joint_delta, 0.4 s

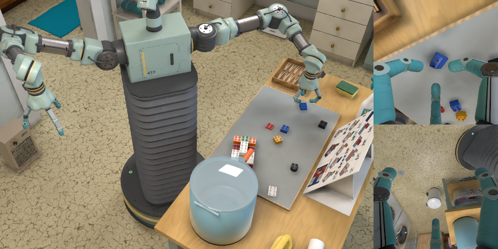R joints 7 114 8 109 -102 118 71, 321 -476 340, 0 0 -100, 0 100 0, 142, tips 0 -82 147, 71 41 147, -71 41 147. L joints 81 104 -99 92 -113 86 10, 237 661 60, 0 -1 -100, 68 73 -1, 48, tips 0 32 132, 28 -16 133, -28 -16 133. Torso joints 404. Base. Camera 1474 -262 1426, -66 18 -73, 28 96 -1

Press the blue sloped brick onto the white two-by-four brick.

L498499497490503493501499t500500500i500499500m500500500 B500500500
